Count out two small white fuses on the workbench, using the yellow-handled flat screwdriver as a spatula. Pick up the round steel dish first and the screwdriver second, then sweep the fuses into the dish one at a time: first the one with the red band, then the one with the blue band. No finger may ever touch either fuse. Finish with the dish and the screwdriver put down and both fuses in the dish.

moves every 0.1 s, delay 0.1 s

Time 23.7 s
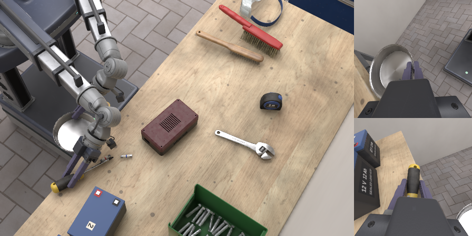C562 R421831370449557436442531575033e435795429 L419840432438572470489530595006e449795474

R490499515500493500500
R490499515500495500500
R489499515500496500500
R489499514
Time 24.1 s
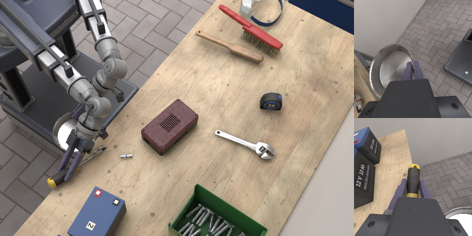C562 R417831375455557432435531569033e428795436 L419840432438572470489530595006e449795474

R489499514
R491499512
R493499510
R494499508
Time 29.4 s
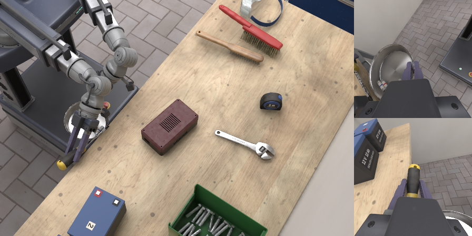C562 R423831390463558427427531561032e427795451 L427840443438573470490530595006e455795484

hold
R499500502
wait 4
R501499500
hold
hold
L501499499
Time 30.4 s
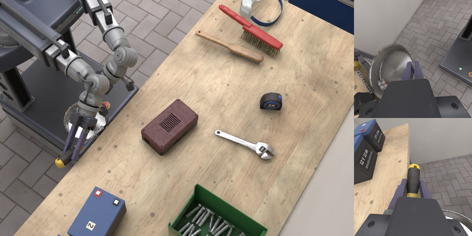C562 R422831391463558427427531561032e426795452 L427840443438573470490530595006e455795484

L499499501
L497499502
L496498503
R500499500 L497498503
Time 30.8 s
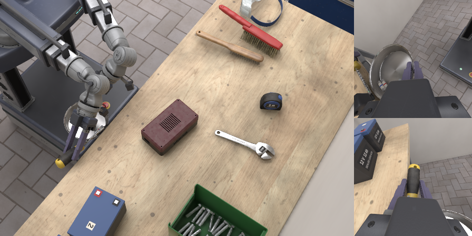C562 R422831390463558427427531561032e426795452 L427840443439573469489530595006e454795485

hold
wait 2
R500497501 L500496501
R500493501e500493500 L500492501e500493500
R500488501e500488500 L500487500e500488500
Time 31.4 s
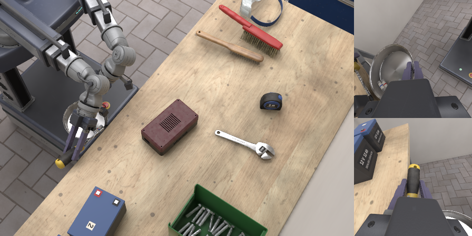C562 R422831390463558427427531561032e426794452 L426840444439573469489530595006e454794486

R500488501e500488499 L500487500e499488500
hold
R500497500500500500500
hold
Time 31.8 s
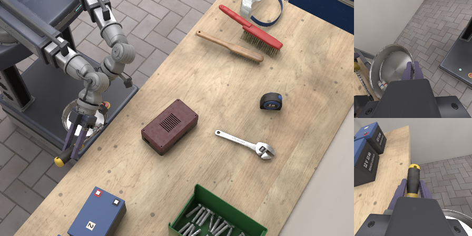C562 R422827390463558427427531561032e426791452 L426837444439573469489530595006e454791486

hold
R500499501
hold
R501496501498500499500
R502493499496499499500
R508495491496496496500
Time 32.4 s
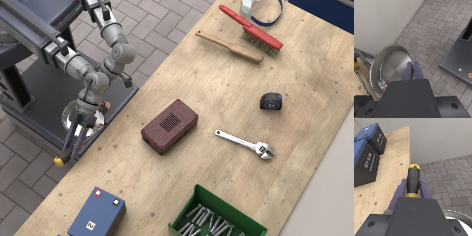C562 R422826390464557426427533561032e426791453 L426837444439573469489530595006e454791486

R515500480498493493500
R523496470499490500500
R527488466499490512500
R528485469501491521500
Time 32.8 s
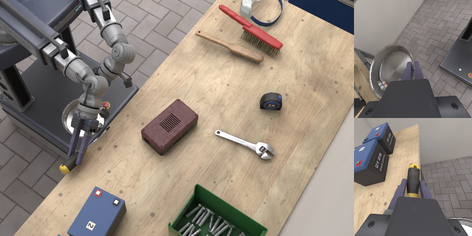C562 R429825381471554421421533551032e429791447 L426837444439573469489530595006e454791486

R524489475505495523500
R515498483509497518500
R508507489511499511500
R502513494511500505500
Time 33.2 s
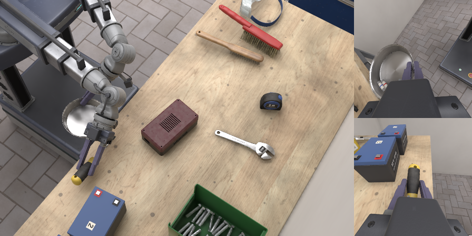C562 R436824373462552424413508549032e441791437 L426837444439573469489530595006e454791486

R501515497511501501500
R500514499510500499500
R500512500508500498500
R499510500507500498500
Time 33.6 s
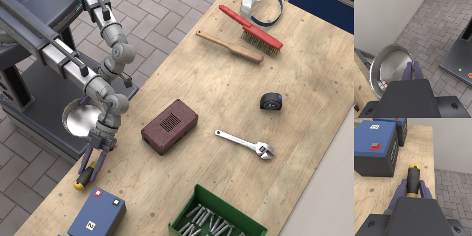C562 R437830372462561431413501550032e442791432 L426837444439573469489530595006e454791486

R500508500506501498522
R500505500
hold
hold
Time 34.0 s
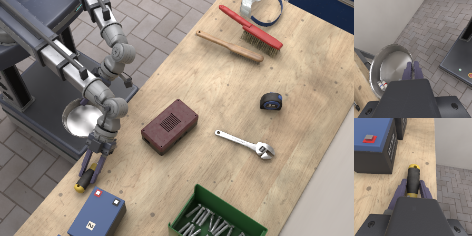C562 R436832372462565435414500550039e442791430 L426837444439573469489530595006e454791486

hold
R500499501
hold
hold
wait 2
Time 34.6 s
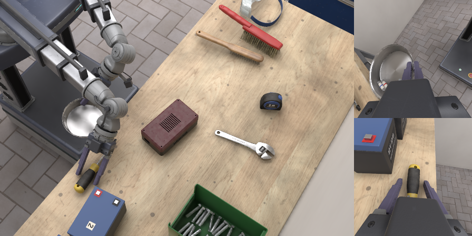C562 R436832372462566435414500550054e442791430 L426837444439573469489530595006e454791486

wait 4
R499497501 L500497501
R499492501e499494501 L500492501e500494501
R500484501e499486501 L500484501e500486501
R500476501e500479501 L500476500e501479501
R500469501e501475502 L501469500e502475501
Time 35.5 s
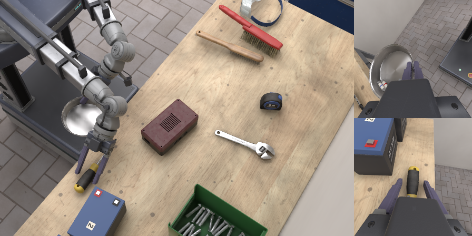C562 R436828372462565435414500550054e442786430 L426832444439573469489530595006e454786486

R500466501e501474503 L501465501e503474502
R500468501e501474502 L500467501e503474502
R500469501e501474501 L500468501e501474501
R500470500e500474500 L500470500e500474500
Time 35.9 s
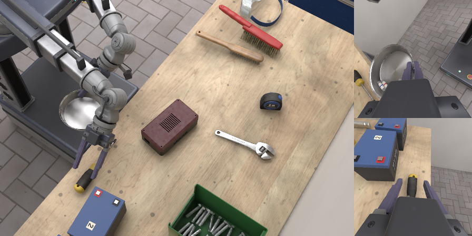C562 R436817372462564434414500550054e442776431 L426821444438572469488531594006e454776486

R500471500e500475500 L500470500e500475500
R500474500e499475499 L500474501e499475500
R500480501e498478498 L500480501e498478500
hold
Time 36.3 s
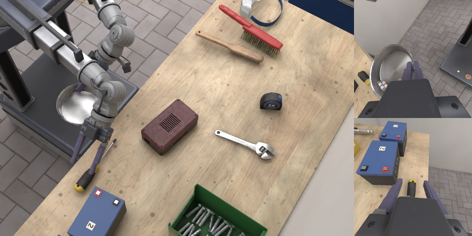C562 R436808372462565434414500550054e442767430 L426812444439573469489530595006e454767486

hold
hold
R497499498 L503499496
R494499495500501500500 L507498489
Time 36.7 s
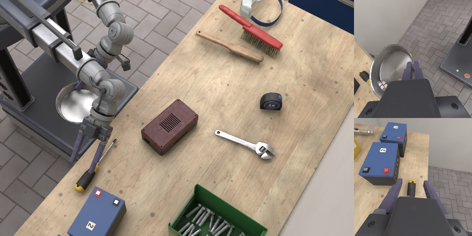C562 R436807372462566435414500550054e442766430 L426812444439573469489530595006e454766485

R488499491500502500500 L515499478
R485499489500503500500 L521499469500499499500
R485499490500503500500 L528500460500498499500
R489499493500503500500 L532500454500498499500
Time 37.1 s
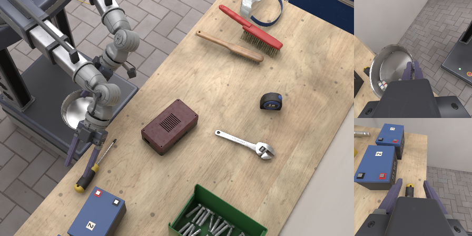C562 R431807368460566436415500553054e439766426 L433812433440574469488530595006e460766475

L535501451500498499500
R498499499 L536501451500498499500
L536501451500498499500
L536501451500498499500
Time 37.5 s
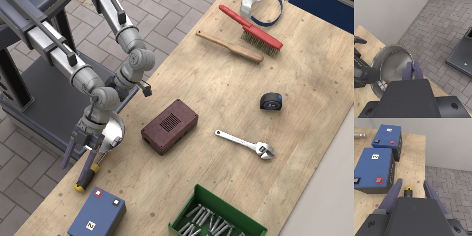C562 R430807367459566437416500554054e438766425 L447813415441575469486528595006e472766456

L537501452500498499500
L537500453500498499500
L534500458
L529500464499499499500
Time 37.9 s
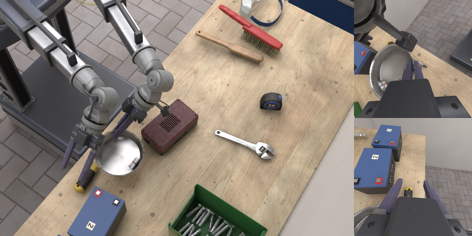C562 R430807367459566437416500554054e438766425 L461814397443576469484527595006e485766439

L521500475499499499500
L514499484
L507498492
hold
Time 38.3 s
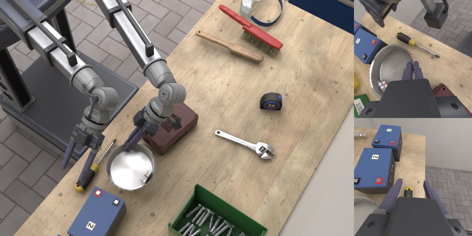C562 R430807367459566437416500554054e438766425 L468814389444577469484527595006e491766431

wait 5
L500498502
hold
hold
hold
L500499501
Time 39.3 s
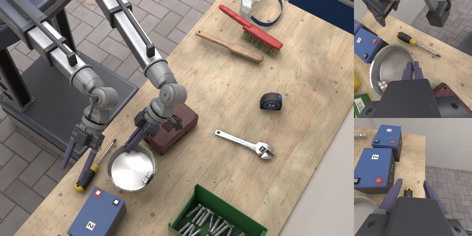C562 R430807367459566437416500554054e438766425 L468814389444577469484527595006e491766431

R500503501e500506501 L500504501e501506500
R500511501e500514501 L500512501e501514500
R500521501e500521500 L500521501e500521499
R500527501e499525499 L500526501e499525499
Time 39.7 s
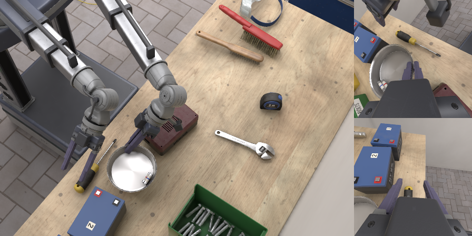C562 R430811367459566437416500554054e438770425 L468818389444577469484527595006e491770431

R500529501e499526499 L500528501e499526499
R499526501e499526500 L500526501e500526499
R500520501e500524501 L500520501e502524500
R500511501e501514502 L500511501e502514500
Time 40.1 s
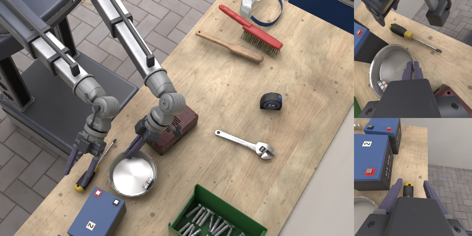C562 R430821367459566437416500554054e438780424 L468828389444577468484527595006e491780431

hold
hold
hold
R500499501 L500498501499500500500
hold
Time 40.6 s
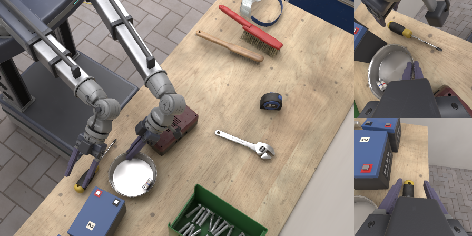C562 R430822367459566437416500554054e438781425 L468829389444576467484529594006e490781432

hold
hold
L500498501499500500500
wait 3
L500499501500500500521
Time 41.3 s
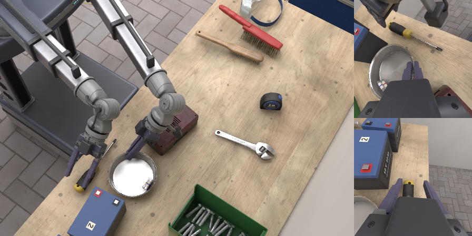C562 R430823367459566437416500554054e438781425 L468829389444576466484530594006e490781433

hold
hold
hold
hold
hold
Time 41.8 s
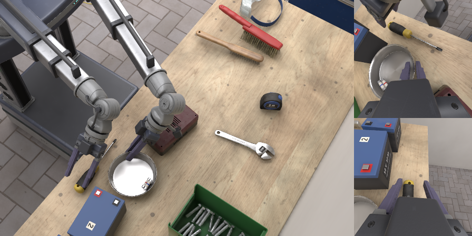C562 R430823367459566437416500554054e438781425 L468829389444576466484530594023e490781433

hold
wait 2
R500498501
R500494501e500496500 L500495501e500496499
R500487501e500489500 L500488501e500489499
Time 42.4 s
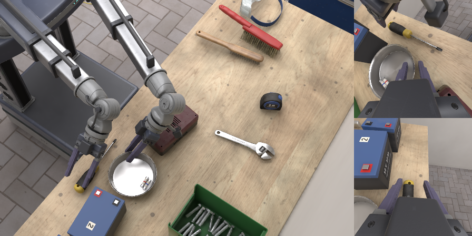C562 R430822367459566437416500554054e439781425 L468829389444576466484530594027e490781433

R499479501e500481500 L500479501e501481500
R499471501e500476501 L500471501e502476500
R500466501e501474503 L500466501e504474501
R500466501e502474502 L500467501e503474501
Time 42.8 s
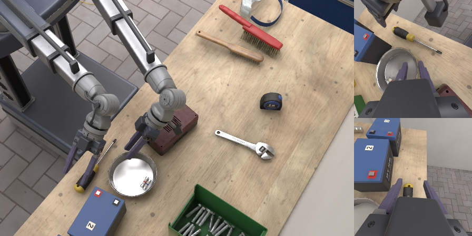C562 R430813367459565436416500554054e439773425 L468820390444575466484531594027e491773433

R500468501e501474501 L500468501501500499500e502474500
R500470501e500474500 L499470501e500474499
R500470501e500474500 L499470500e500474499
R500470501e500474500 L500470501e500474500
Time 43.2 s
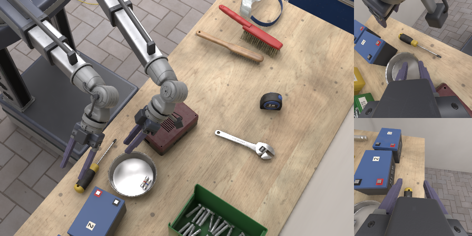C562 R430803367458564436416500554054e439763425 L468810390443575466484531594027e491763433

R500472501e500474499 L500472501e500474500
R500477501e499475498 L500477501e498475499
R500485500e499484498 L500485500e497484499
hold
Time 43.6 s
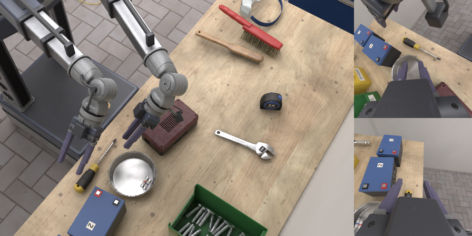C562 R430795367459566437416500554054e438754425 L468801389444576466484530594027e490754433

L500499501
hold
hold
hold
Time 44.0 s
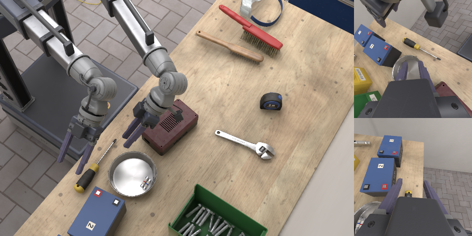C562 R430795367459566437416500554054e438754425 L468801389444576466484530594027e490754433

hold
hold
hold
hold
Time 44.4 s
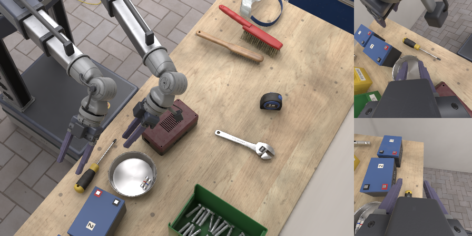C562 R430795367459566437416500554054e438754425 L468801389444576466484530594027e490754433

hold
hold
hold
hold
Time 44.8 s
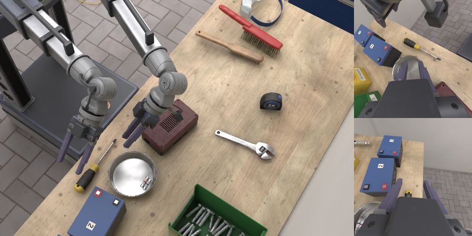C562 R430795367459566437416500554054e438754425 L468801389444576466484530594027e490754433

done
